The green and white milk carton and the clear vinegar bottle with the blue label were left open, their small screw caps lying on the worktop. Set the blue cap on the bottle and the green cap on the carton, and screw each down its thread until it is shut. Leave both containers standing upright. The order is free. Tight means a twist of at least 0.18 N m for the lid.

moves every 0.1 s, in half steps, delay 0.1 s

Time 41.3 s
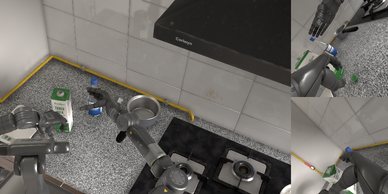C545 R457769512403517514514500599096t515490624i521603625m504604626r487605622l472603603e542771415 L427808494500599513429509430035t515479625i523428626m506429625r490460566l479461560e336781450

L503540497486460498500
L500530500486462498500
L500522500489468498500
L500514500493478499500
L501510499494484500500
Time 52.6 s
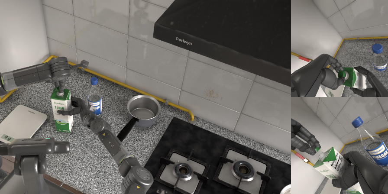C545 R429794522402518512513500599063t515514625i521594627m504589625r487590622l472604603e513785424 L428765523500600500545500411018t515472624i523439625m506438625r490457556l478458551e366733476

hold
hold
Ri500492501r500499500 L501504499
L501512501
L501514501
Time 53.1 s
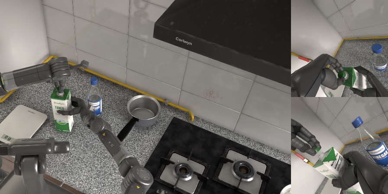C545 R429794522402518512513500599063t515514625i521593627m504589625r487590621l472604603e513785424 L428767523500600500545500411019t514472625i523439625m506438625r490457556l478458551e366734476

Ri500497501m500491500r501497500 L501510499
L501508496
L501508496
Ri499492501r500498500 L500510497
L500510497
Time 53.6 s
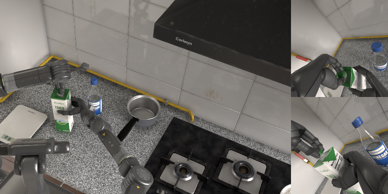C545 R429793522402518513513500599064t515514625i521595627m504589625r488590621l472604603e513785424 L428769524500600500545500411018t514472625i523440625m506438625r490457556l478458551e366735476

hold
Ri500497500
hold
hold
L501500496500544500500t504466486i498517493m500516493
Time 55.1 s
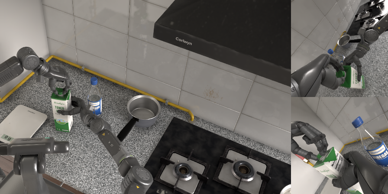C545 R429794522402518513513499599063t515514625i521595627m505590625r487590622l472604603e513785424 L429771523499600500403499476017t514472624i525442624m508437625r490457556l478458551e351745470

L500496494500614500500
L500498494500616500500e592490545
L500498494501614499500t505469488i496514495m498515494
L500496494501580499500t502486497i498506498m499506498
L500496494500538500500t499500500i500500499m501500500
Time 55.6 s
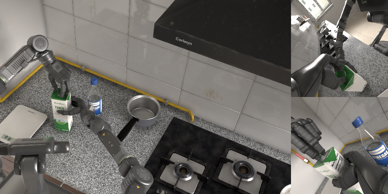C545 R429793522402517513513499599063t515514625i521594627m505590625r488591622l472604603e513785424 L429771522501600500421501561018t516472625i525441625m507437625r490457556l478458551e371744479

Lt499501500i500499500m501499500
L498498496t499501500i500499500m501498500
Lt500501499i500498500m500497500
Lt500503499i500495500m500495500
Rt502522496r500497500 Lt501504499i499491500m499493499r500500503l500501501
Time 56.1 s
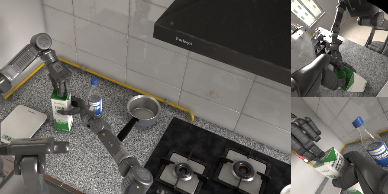C545 R429794522402517513513499599063t515514625i521595627m505590625r488591622l472604603e513785424 L428771522501600500424501565026t514476624i526437625m508433625r490457556l478458551e372743480

Lt501503500m499496500r500502506l501502505
Lt501500500r500501504
L500496497501498501500t500499500r500502505
L500496497501464501500i499499501l501501503
L503498497500422500500r500502503
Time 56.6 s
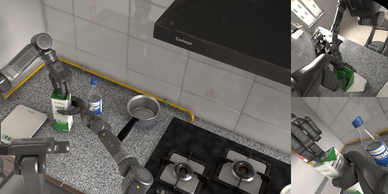C545 R429794522402517512513500599063t515515625i521595627m505590625r488591622l472604603e513785424 L429771522500600500419500559033t515478624i524430625m507429625r490459563l479461556e370744479

L501498499500394500500t500499500r500500502l500500502e401510460
L501496499501386499500r500500502l500500502
L503496497501386499500
L504498498501388499500l500500501
L504498498500390497500e456484468
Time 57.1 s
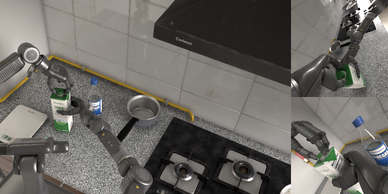C545 R429794522402518512513499599063t515514625i521595627m505590625r488591622l472604603e513785424 L428771523499600500404499471033t515477624i524429626m507429625r490460566l479461559e350745470

L504496498500390497500
L501496499501390499500
L501496499501390499500
L503496500500388500500
L500498500500386500500
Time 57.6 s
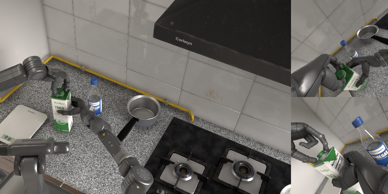C545 R429794522402517512513500599063t516514625i521595627m504590625r488591622l472604603e513785424 L429771523500600500466500406033t515477624i524429626m507429625r490460566l479461559e350740469

L500496500500384500500
L500498497500384500500e579470535
L500496497500406500500
L500496497500448503500
hold
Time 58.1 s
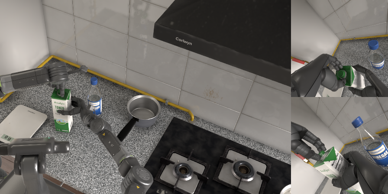C545 R429794522402517512513500599063t516514625i521595627m504590625r488591622l472604603e513785424 L428770523500600501544501410033t515477624i524429626m507429625r490460566l479461559e365734476

hold
Lt500496500i500506500m500505500
hold
L504498496t500496501i500507500m500506500
Lt500497501i500507500m500506500
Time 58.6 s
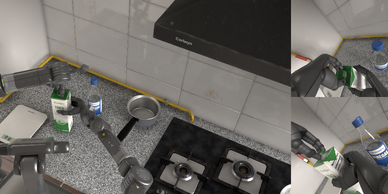C545 R429794522402518512513500599063t516514625i521595627m504590625r488591622l472604603e513785424 L428770523500600500545500411024t515473624i524435626m507434626r490460566l479461559e366734476

Rt500522496i500497501 Lt500496500i500502500m500503500
Lt500492498i499505498m499503498
Lt501479493i498511496m499509496r500500497l500499498
Lt503468487i497517494m499515493l501500497
L501498496500520500500t504466485i497519493m499516492r500500497l501499497
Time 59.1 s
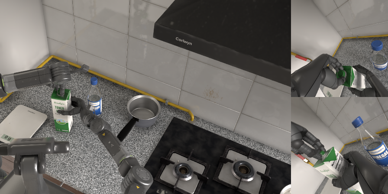C545 R429794522402517513513500599065t515514625i521597627m504590625r488591622l472604603e513785424 L428771523500600500545500411018t515470624i524437626m506436625r490460564l479461558e366734476

L501496496500556500500i497520492m499518492r500500497l501499497
L501496496500586500500r500500497
L500496497501596499500r500500497l500500498
L501496496500598497500m501516493r500500497l500500498
L501496496500598500500e447518469
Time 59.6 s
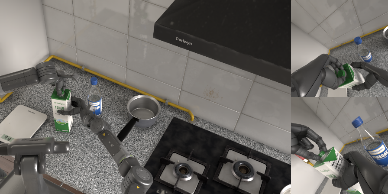C545 R429794522402518513513500599065t515514625i521597627m504590625r488591622l472604603e513785424 L428771523500600500482500402017t516470624i525438625m505437625r490460559l479460554e352740470

L504496496500598500500t502467485r500499498l500499498
L504496496500600500500
L501496496501580499500
L500496497501544499500r499499499l500499499
L501496496
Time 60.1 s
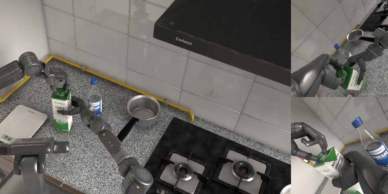C545 R429794522402517513513500599064t515514625i521597627m505590625r488591622l472604603e513785424 L428771523500600500424500435017t515470624i525438625m507437625r490459557l478459552e346743467

hold
Lr500499499
L501496496500504500500
L501496496500518500500
L500496494500536500500
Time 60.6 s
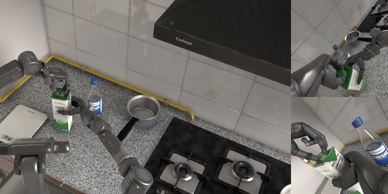C545 R429793522402517513513499599064t515514625i521597627m505590625r488591622l472604603e513785424 L429771523501600500421500439017t515470624i525438625m507437625r490458556l478458551e347743467

L501496496501546501500
L501496496501550501500
L501496496500548500500e516502512
L501496496500548500500
L501496496500548500500
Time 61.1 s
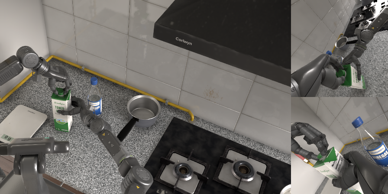C545 R429793522402517513513499599064t515514625i521597627m505590625r488591622l472604603e513785424 L429771523500600500403500475017t516470624i525438625m507437625r490458556l478458551e350744469

L500498494500550500500
L500498494500550500500
L501496496500550500500
L501496496500550503500e539494520
Rt502522496m499491500 L501496496501550501500
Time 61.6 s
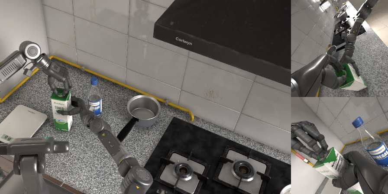C545 R429793522402517513513499599064t515514625i521597627m505590625r488591622l472604603e513785424 L428771523501600500401501517016t522470624i525438625m506439625r490458556l478458551e358745474

L500496494501550501500t495467485m499513494r500499499
L500498494500548500500
L500496494499532501500
Lt492467485i496520492
hold
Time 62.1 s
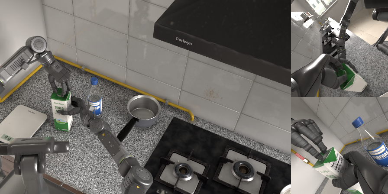C545 R429793522402517513513499599064t515514625i521596627m505590626r488591622l472604603e513785424 L429771523501600500411501545015t523469624i525438625m504440624r490457556l478458551e366744477

Lt491467485
hold
L501496496501508501500t490467485m501512494
L501496496501518501500
Rt503522496r499497500 L501496496501520501500t489467485
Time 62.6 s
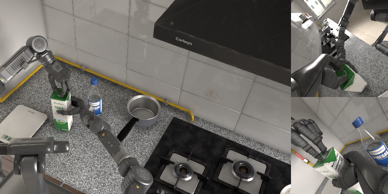C545 R429793522402517513513499599064t515514625i521596627m505590626r488591622l472604603e513785424 L428771523500600500413500550015t522470624i525438625m505440624r490457556l478458551e367744478

L500496494500514500500
Lt487467485
hold
hold
L500496494500512503500
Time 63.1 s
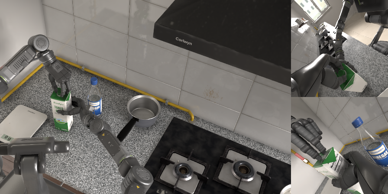C545 R429794522402518514514499599064t516514625i521595627m504590626r487591622l472604603e513785424 L428771523501600500416501554016t522470624i525438625m505440624r490457556l478458551e369744478

L501496496500522503500t486467484m501512494
L501496496501520501500
hold
hold
Rt499524495i500494500m500486499r501496500 Lt490469485i496514494m501518491
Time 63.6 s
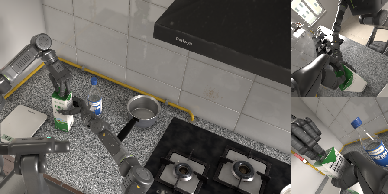C545 R429794522403518514514499599064t517514625i521595627m504591626r487591622l472604603e513785424 L428771523501600500422500562015t517469624i525442625m505436626r490457556l478458551e371744479

hold
L501496496
Rt497522496i501495500m501484499r501495500 L503496497500502500500t498480492i500501500m497515494
Lt502495499i501494503m498506498
Lt506505502i502492503m499499500
